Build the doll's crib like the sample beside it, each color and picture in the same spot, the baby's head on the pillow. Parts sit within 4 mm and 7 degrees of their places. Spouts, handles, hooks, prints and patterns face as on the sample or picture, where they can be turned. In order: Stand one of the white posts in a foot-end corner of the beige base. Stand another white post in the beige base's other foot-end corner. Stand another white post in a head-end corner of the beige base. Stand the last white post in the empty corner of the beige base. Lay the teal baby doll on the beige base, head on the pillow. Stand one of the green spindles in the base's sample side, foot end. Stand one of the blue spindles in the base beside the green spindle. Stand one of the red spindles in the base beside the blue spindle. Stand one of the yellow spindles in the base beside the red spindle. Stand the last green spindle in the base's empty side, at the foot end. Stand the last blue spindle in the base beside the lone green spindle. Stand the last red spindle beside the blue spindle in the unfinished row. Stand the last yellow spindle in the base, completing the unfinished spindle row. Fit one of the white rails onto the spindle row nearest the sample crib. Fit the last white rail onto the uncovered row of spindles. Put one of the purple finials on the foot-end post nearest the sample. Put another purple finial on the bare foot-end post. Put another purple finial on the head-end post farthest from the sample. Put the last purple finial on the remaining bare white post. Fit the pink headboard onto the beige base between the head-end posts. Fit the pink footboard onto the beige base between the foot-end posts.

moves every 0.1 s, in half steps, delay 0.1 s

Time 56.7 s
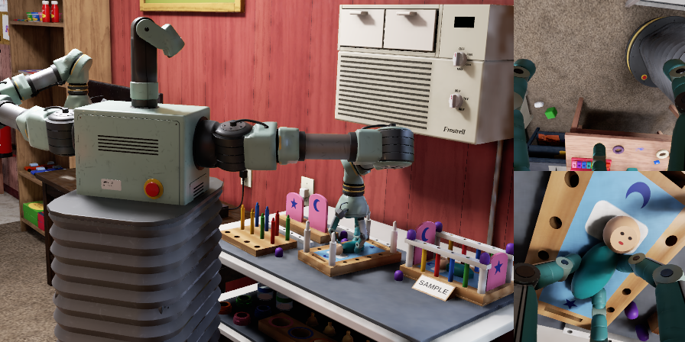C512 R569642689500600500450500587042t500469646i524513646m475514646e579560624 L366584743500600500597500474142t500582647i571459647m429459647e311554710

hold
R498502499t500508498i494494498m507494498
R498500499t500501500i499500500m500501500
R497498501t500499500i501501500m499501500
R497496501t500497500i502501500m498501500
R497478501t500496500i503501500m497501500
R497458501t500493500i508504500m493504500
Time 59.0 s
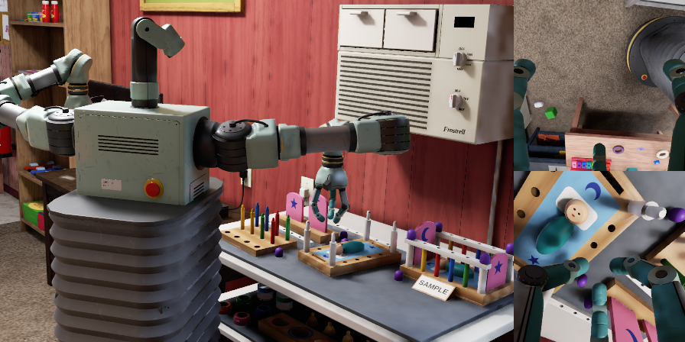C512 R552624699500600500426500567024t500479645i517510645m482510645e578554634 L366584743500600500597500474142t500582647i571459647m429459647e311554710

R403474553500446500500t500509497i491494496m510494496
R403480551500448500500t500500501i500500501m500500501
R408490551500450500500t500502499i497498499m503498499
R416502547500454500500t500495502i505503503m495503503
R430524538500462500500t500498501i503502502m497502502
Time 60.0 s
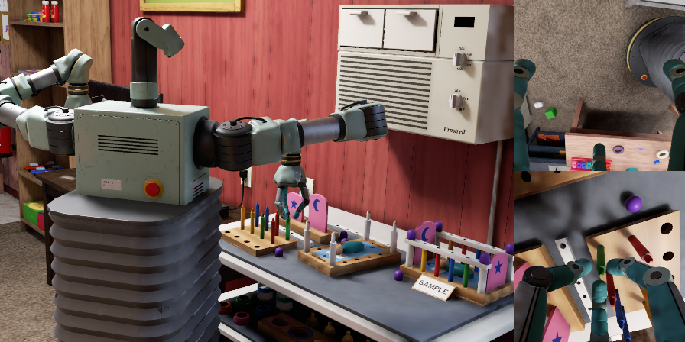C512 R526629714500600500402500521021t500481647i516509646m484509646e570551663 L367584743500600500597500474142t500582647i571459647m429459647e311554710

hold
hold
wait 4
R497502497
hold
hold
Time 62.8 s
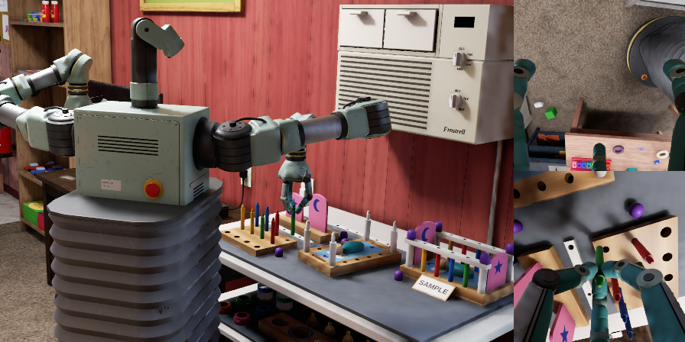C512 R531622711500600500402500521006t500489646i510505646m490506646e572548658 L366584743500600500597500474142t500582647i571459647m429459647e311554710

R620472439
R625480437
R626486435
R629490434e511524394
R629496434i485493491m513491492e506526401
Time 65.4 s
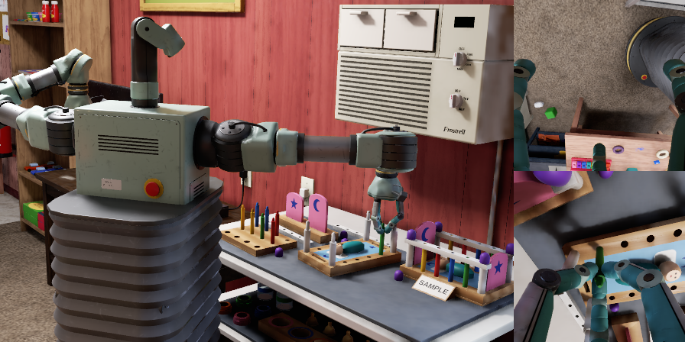C512 R589627682500600500402500521006t500490646i510506646m490505646e578560614 L367584743500600500597500474142t500582647i571459647m429459647e311554710

R497518501
R498518499
R498518499
R498518499
R498518499
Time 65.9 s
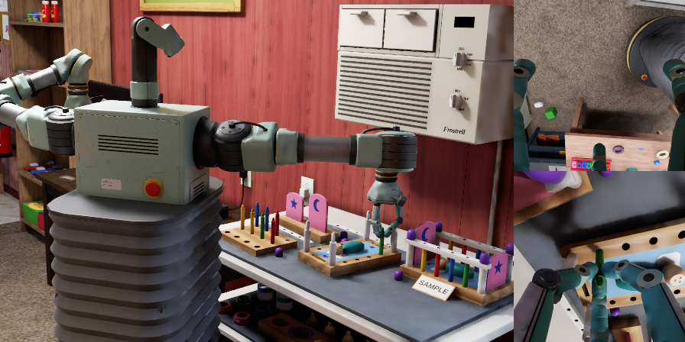C512 R589630682500600500402500521006t500490646i510506646m490505646e578560614 L366584743500600500597500474142t500582647i571459647m429459647e311554710

R499516497
R499514497
hold
R500502500
hold
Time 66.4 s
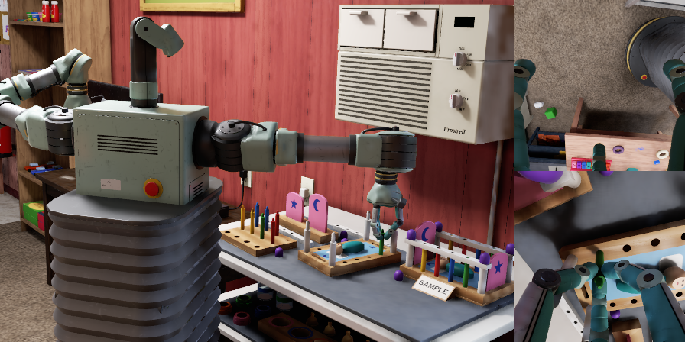C512 R589632682501600500402501521006t500490646i509506645m490505645e578560615 L366584743500600500597500474142t500582647i571459647m429459647e311554710

hold
R497502501
hold
hold
R498500499t500509496i488494494m511493494
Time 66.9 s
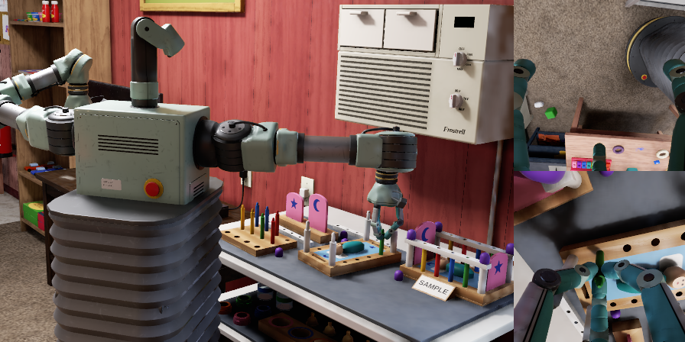C512 R590631682500600500402500521006t500489646i509506645m490505646e578560615 L367584743500600500597500474142t500582647i571459647m429459647e311554710

R500498500t500501500i499499500m501499500
Rt500499500i501501500m499501500
R499494502t500498499i502501499m498501499
R497472501t500497499i502502499m497501499
R497446503t500496500i503502500m497501500
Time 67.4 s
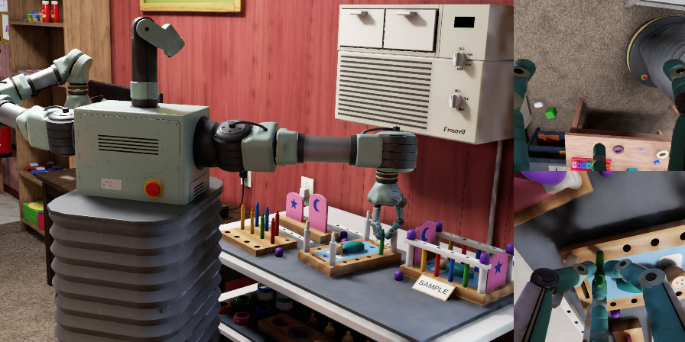C512 R590631682500600500402500521011t500487646i512507646m488507646e578560615 L367584743500600500597500474142t500582647i571459647m429459647e311554710

R486428507500496500500t500497500i502501500m498501500
R472426516500492500500t500497500i502501500m498501500
R447434534500482500500t500498500i502501500m498501500
R423448551500474500500i502501501m498501501
R402462566500464500500t500499501m499501501
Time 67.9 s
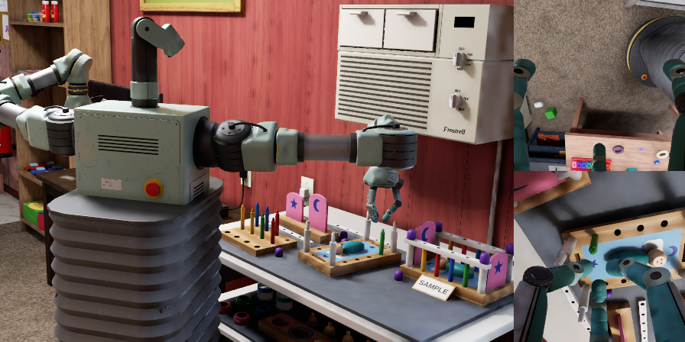C512 R585618685500600500401500516019t500483646i515509646m485508646e578558615 L367584743500600500597500474142t500582647i571459647m429459647e311554710

R385476574499460502500
R377486579499458502500e496456594
R374494580499456502500
R373498582500456500500
R371500581500456500500
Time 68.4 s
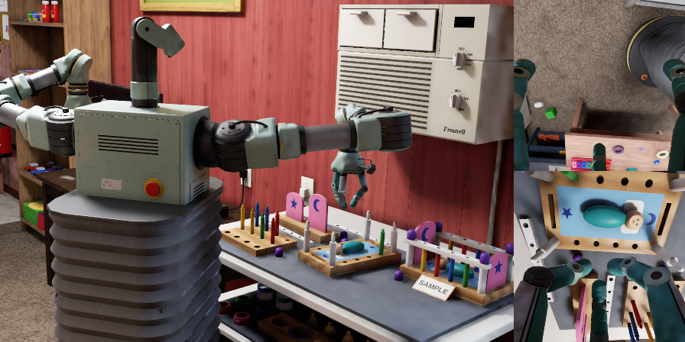C512 R563614700500600500401500488021t500482647i516510647m484509647e578551631 L367584743500600500597500474142t500582647i571459647m429459647e311554710

R371500581500456500500
R371502581502456501500
R371502581502454501500
R371504581501454503500e449478624
R371508581499456502500
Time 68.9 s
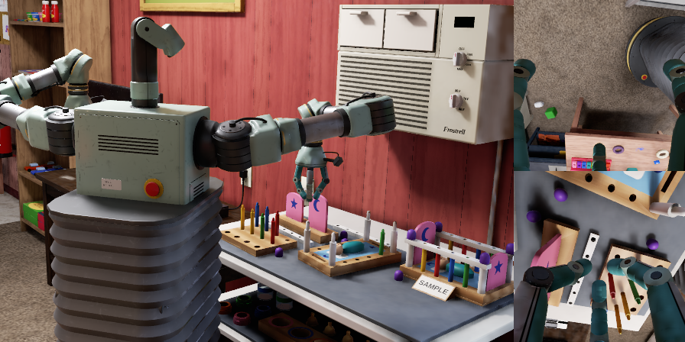C512 R539613716501600500409501459021t500482647i516510647m484509647e573545654 L367584743500600500597500474142t500582647i571459647m429459647e311554710

R374514580499456502500
R382526577502460501500
R392538568502462501500
R419554551502472501500
R442568535502480501500
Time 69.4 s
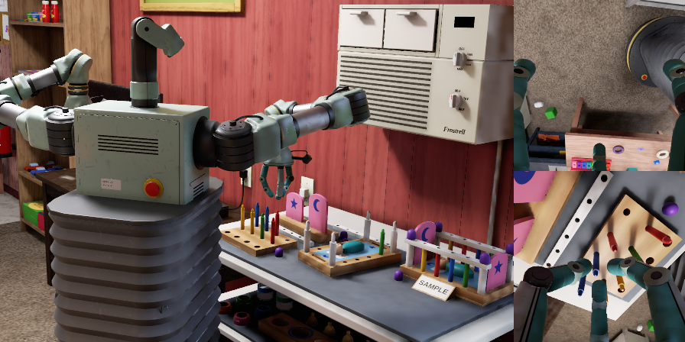C512 R516618731500600500424500435021t500482647i516510647m484509647e561544678 L366584744500600500597500474142t500582647i571459647m429459647e311554710

R469576518
R484576508
R493556501
hold
hold
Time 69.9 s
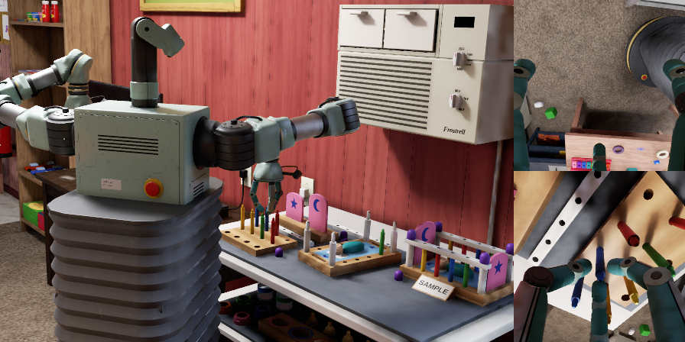C512 R511630735500600500428500431021t500482647i516510647m484509647e556552686 L367584744500600500597500474142t500582647i571459647m429459647e311554710

hold
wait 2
R500502500t500505500i496497500m504498500
R501504498
Rt500506500i495497500m505498500
Rt500506500i495497500m505497500
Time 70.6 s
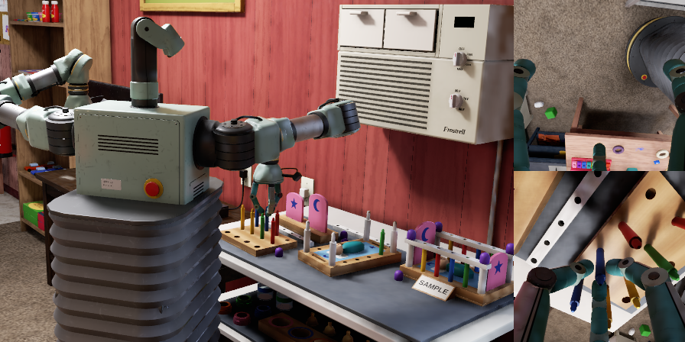C512 R511631735500600500428500431015t500485647i514508647m486508647e556553686 L367584744500600500597500474142t500582647i571459647m429459647e311554710

R498502499t500505500i495497500m505497500
Rt500501499i498499499m502499499
Rt500505496i492496495m507496495
R498498499t500510494i487493491m513493491
R498478499t500512494i484491490m515491490
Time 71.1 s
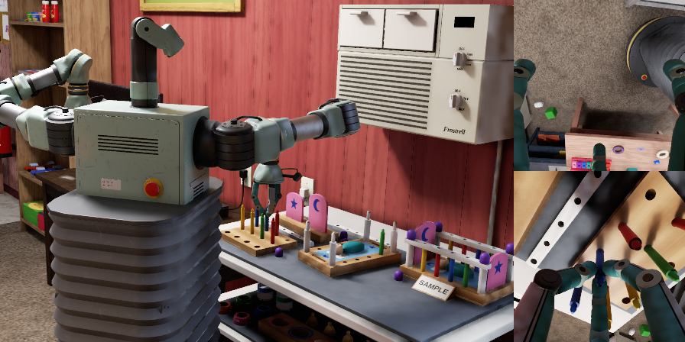C512 R511632735500600500428500431008t500489647i511506647m489506647e556553686 L367584743500600500597500474142t500582647i571459647m429459647e311554710

R499450497i485492491
R502420494
R509398489500498500500
R522392479
R537398468498496499500
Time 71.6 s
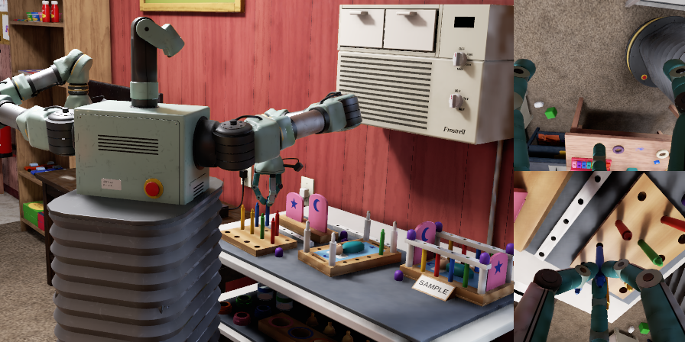C512 R512622734500600501428500431006t500490646i510505646m490506646e557547684 L367584744500600500597500474142t500582647i571459647m429459647e311554710

R551416456498494499500
R561436447498492499500e537454425
R574456435500490500500e549474408
R584474427500490500500e553488397
R594492418500488500500e556502385
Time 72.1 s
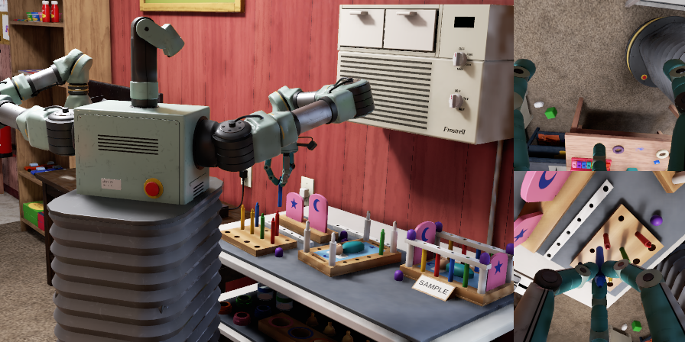C512 R520606727500600500430500428006t500490646i510505646m490506646e563537671 L367584744500600500597500474142t500582647i571459647m429459647e311554710

R601506412498488499500e554514379
R607516408498488499500
R610520405498488499500
R611524403498486499500
R611526403501486498500
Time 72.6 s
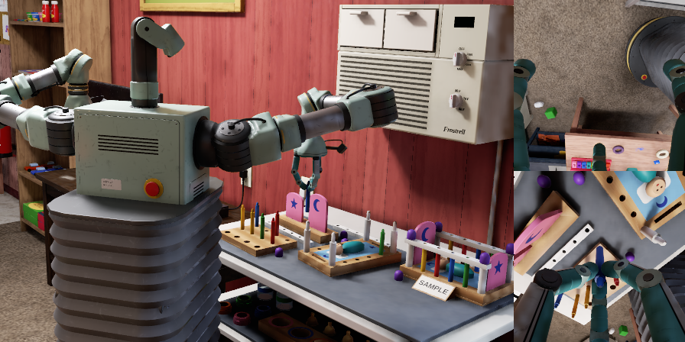C512 R542606709499600500437500422006t500490646i510505646m490506646e574540648 L367584743500600500597500474142t500582647i571459647m429459647e311554710

R610530405501486498500
R610534407500488500500
R609540409498488499500
R606546410498488499500
R594552418499488497500
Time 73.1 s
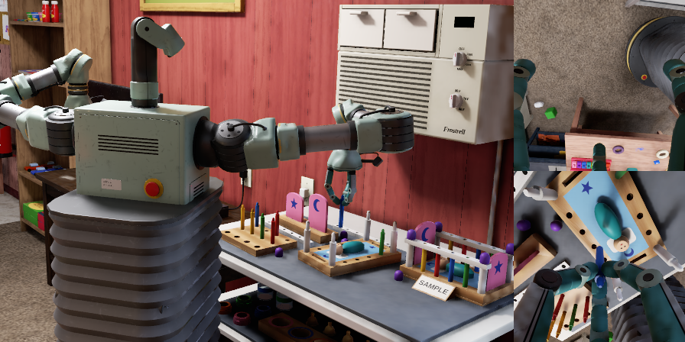C512 R564611691499600500444500417006t500490646i510505646m490506646e578552622 L367584743500600500597500474142t500582647i571459647m429459647e311554710

R581558429499490497500
R555562449i484493491m515492491
R534560469498496499500
R517546485
R507526494500498500500
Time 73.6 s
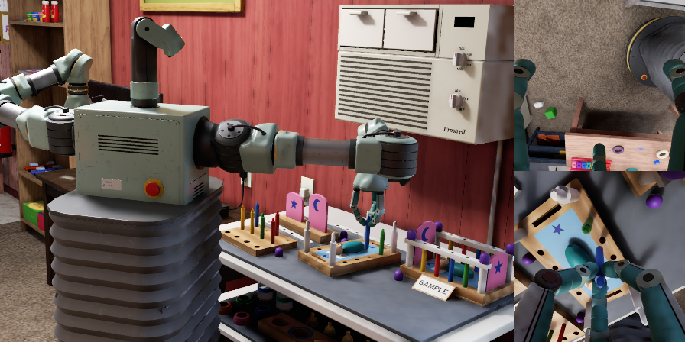C512 R579622678500600500449500414006t500490646i510506646m490506646e577562608 L367584743500600500597500474142t500582647i571459647m429459647e311554710

hold
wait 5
R499500502
hold
hold
hold
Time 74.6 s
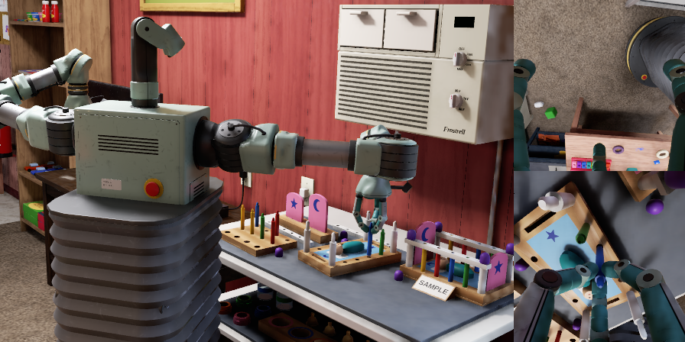C512 R580625677500600500450500413006t500490646i510506646m490506646e577563608 L367584743500600500597500474142t500582647i571459647m429459647e311554710

R497502501t500512493i482492489m517491489
R499504502t500515491i479490486m520489486
R499506502m521489486
R500510500m521488486
R498514499i478489485
R498516499
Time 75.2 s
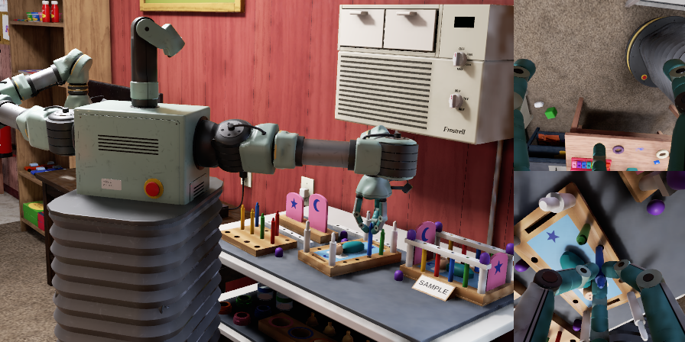C512 R581626677500600500450500413006t500491645i510506646m490506646e577562608 L367584743500600500597500474142t500582647i571459647m429459647e311554710

R498516499
R497516501
R497518501
R497518501
R498520499
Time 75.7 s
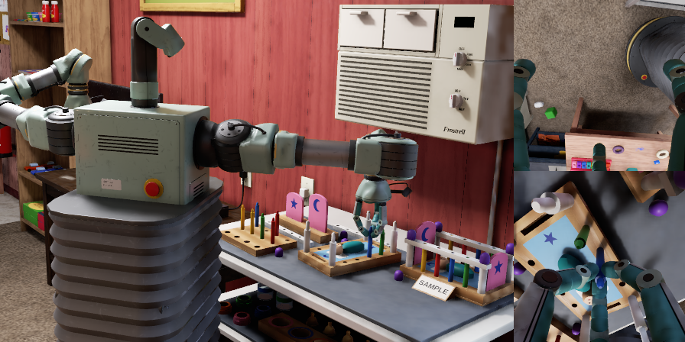C512 R581628677500600500450500413006t500491646i510506646m490506646e577563608 L366584743500600500597500474142t500582647i571459647m429459647e311554710

R498520499
R498520499
R500518500
R500516500
hold
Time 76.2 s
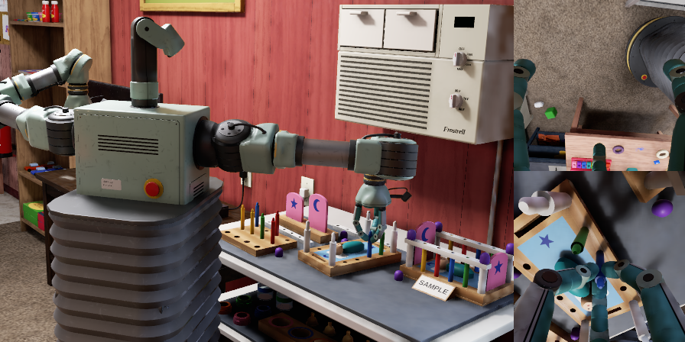C512 R580631677500600500450500413006t500491646i510506646m490506646e577563608 L366584743500600500597500474142t500582647i571459647m429459647e311554710

R499502502
hold
R499502502
hold
Ri478490486m521489486
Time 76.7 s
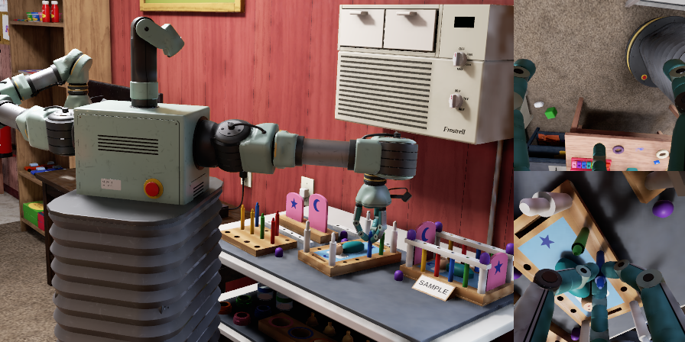C512 R581631677500600500450500414006t500491645i510506646m490506646e577563609 L366584743500600500597500474142t500582647i571459647m429459647e311554710

hold
Rt500512493i481492488m518490488
R497500501t500505498i492496496m508496496
R497498501t500499500i501500500m499500500
R499496502t500498500i501501500m499501500
R499494502t500497500i502501500m498501500
R499476502t500497500i503502500m497502500
R497452503t500495500i504502500m496502500
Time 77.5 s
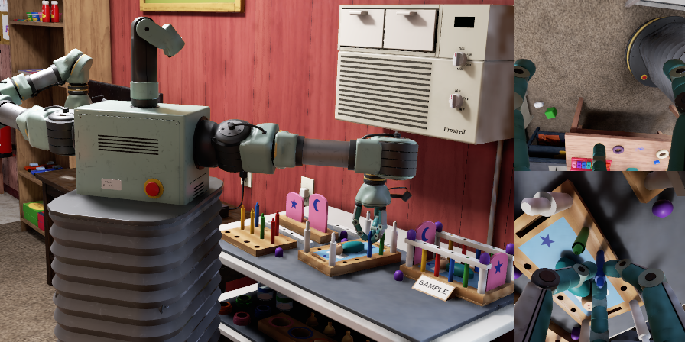C512 R581631677500600500450500413011t500488646i512507647m487507647e577563609 L367584743500600500597500474142t500582647i571459647m429459647e311554710

R487434505t500495500
R474428511m498501500
R445436523
R418446536t500499501
R392460546
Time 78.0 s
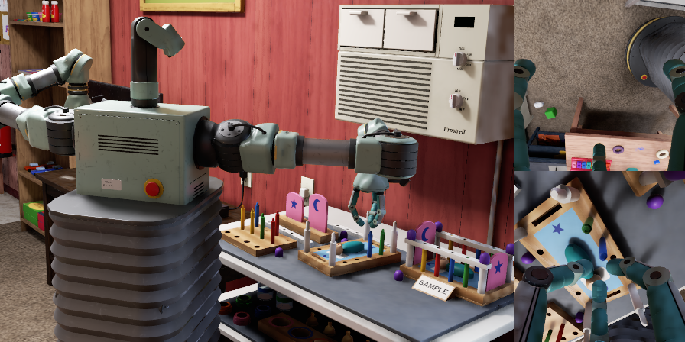C512 R578620679500600500450500414020t500482646i516509647m484509646e578561609 L367584743500600500597500474142t500582647i571459647m429459647e311554710

R375472552
R364482557500500500500
R360490557
R359498559
R357502558
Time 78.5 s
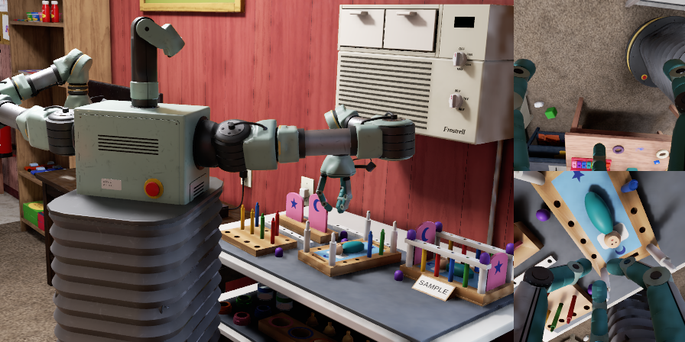C512 R555614689501600500450500413021t500482647i516509647m484509646e579553624 L366584743500600500597500474142t500582647i571459647m429459647e311554710

R357508558
R360514557e469474639
R368526554e464484634
R381536548e459496626
R405550537
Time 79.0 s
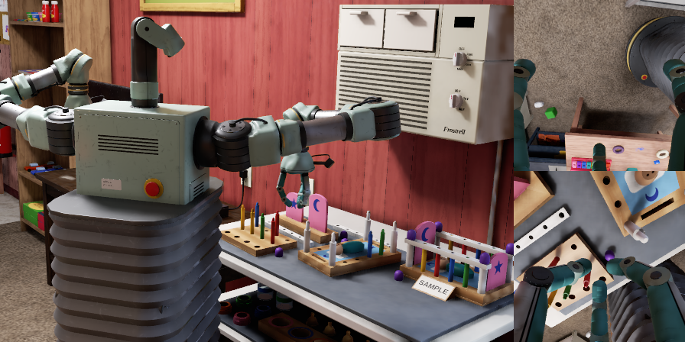C512 R528615700501600500450500413021t500482647i516509647m484509646e574547651 L367584743500600500597500474142t500582647i571459647m429459647e311554710

R433562526
R460572514
R480576507
R491560501
hold
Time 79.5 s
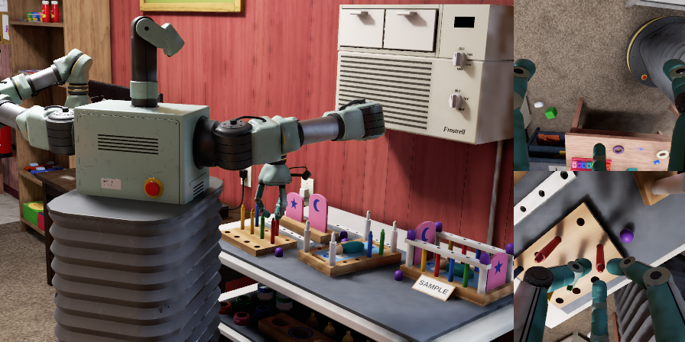C512 R515627706500600500450500414021t500482647i516509647m484509646e569552666 L367584743500600500597500474142t500582647i571459647m429459647e311554710

R498516499
hold
hold
hold
R498504499t500503500i498499500m502499500
Rt500506500i496498500m504498500
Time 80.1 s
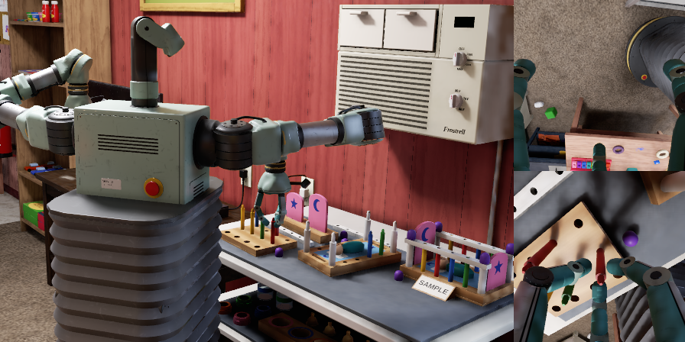C512 R515631706500600500450500414021t500482647i516509647m484509646e569555667 L367584743500600500597500474142t500582647i571459647m429459647e311554710

R498504499
Rt500506500i496498500m504497500
Rt500506500i496497500m504497500
Rt500506500i496497500m504497500
Rt500503498i497498498m503498498
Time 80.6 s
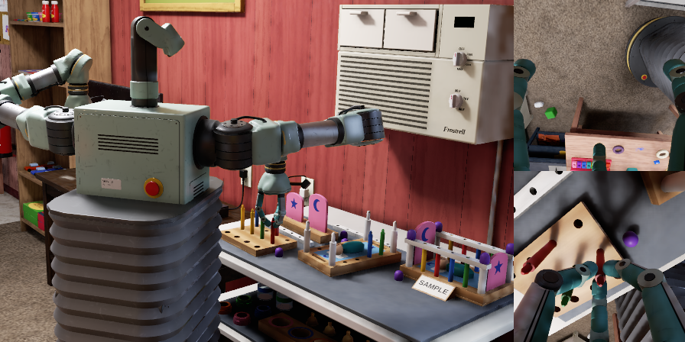C512 R515631706500600500450500414010t500489647i512507647m488507647e569555667 L367584743500600500597500474142t500582647i571459647m429459647e311554710

R498498499t500507495i491495494m509495494
R498480499t500511493i486492491m514492491
R500456500t500512493i485492490m515491490
R506434496m515492491
R515420489t500511494i486492491
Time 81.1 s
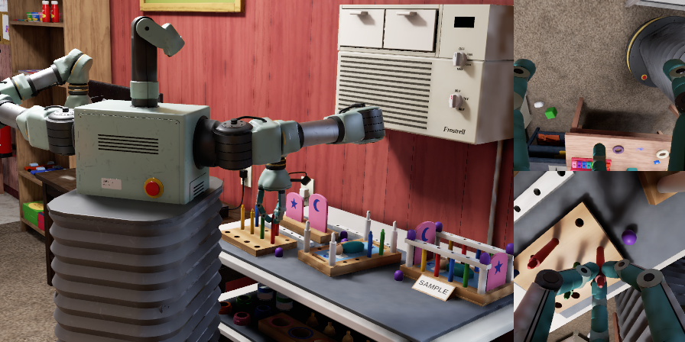C512 R515627706500600500450500414006t500491646i510506646m489506646e569553666 L367584743500600500597500474142t500582647i571459647m429459647e311554710

R533418479
R550422467
R570436455
R587448445
R601464438e531500366
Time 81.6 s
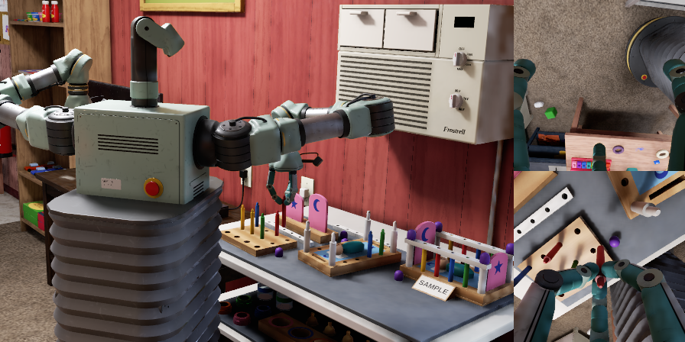C512 R524613701500600500450500414006t500491646i510506646m489506646e573546655 L367584743500600500597500474142t500582647i571459647m429459647e311554710

R612476432
R616490429
R619500426
R619510426
R618518428
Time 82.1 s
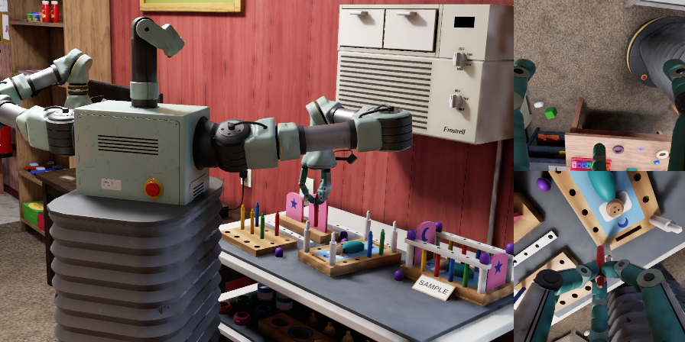C512 R544609689500600501450500414006t500491646i510506646m489506646e578550628 L367584743500600500597500474142t500582647i571459647m429459647e311554710

R611528431
R601538438i485493491
R584550448
R566560460
R544566473
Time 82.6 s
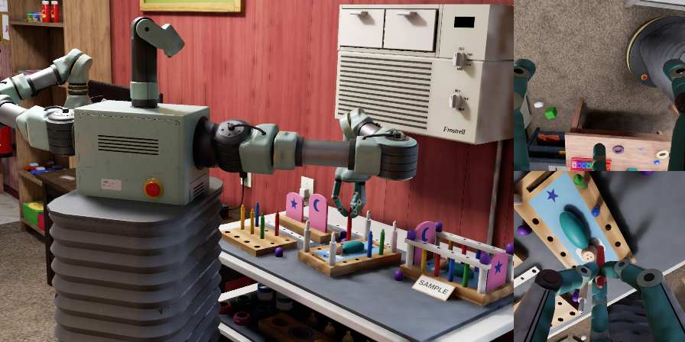C512 R567615675499600500450500414006t500491646i510506646m489506646e577562607 L367584743500600500597500474142t500582647i571459647m429459647e311554710

R526566485499500497500
R510550491
hold
hold
hold
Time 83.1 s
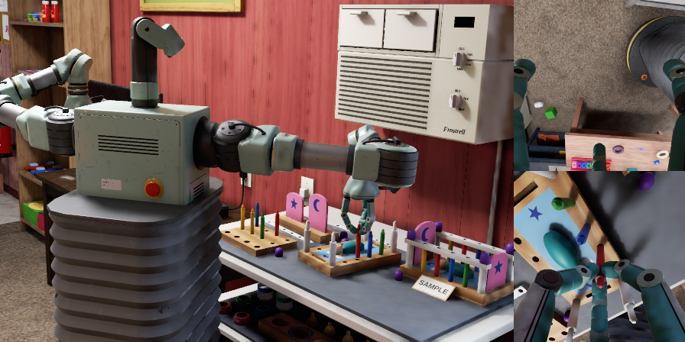C512 R572625672500600500450500414006t500491646i510506646m489506646e576565603 L367584743500600500597500474142t500582647i571459647m429459647e311554710

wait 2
R497502501t500514492i481491488m519489487
R497504503t500515491i480490487m520488486
R497508503i479490487m521488486
R499510502
R499514502
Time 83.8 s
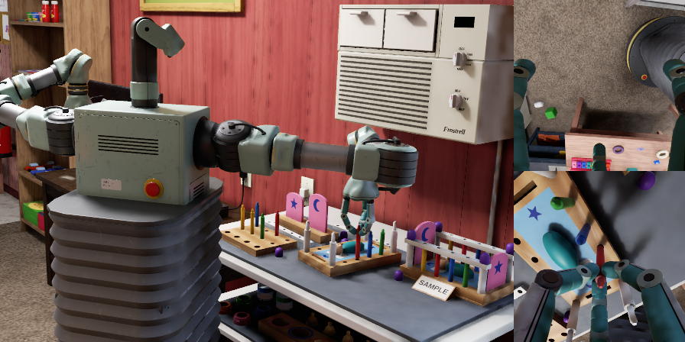C512 R571625672500600500450500414006t500491646i510506646m489506646e576565603 L366584743500600500597500474142t500582647i571459647m429459647e311554710

R500516500
R498518499
R498518499
R498518499
R500518500
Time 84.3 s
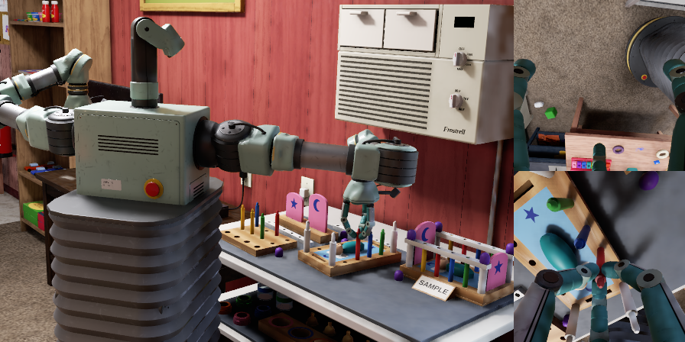C512 R572628672500600500450500414006t500491646i510506646m489506646e576565603 L366584743500600500597500474142t500582647i571459647m429459647e311554710

R500518500
R498518499
R498518499
R498518499
hold
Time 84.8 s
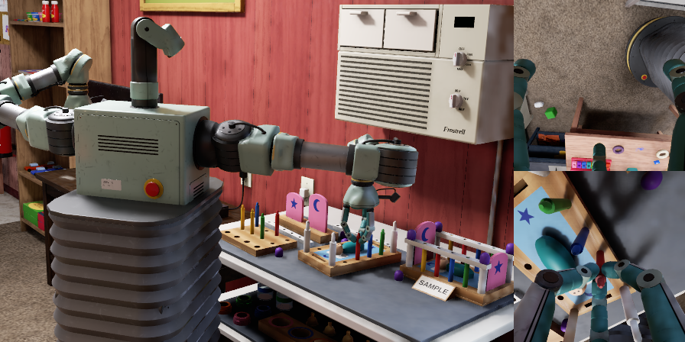C512 R572631672500600500450500414006t500491646i510506646m489506646e576565603 L366584743500600500597500474142t500582647i571459647m429459647e311554710

hold
R500502500
hold
hold
hold
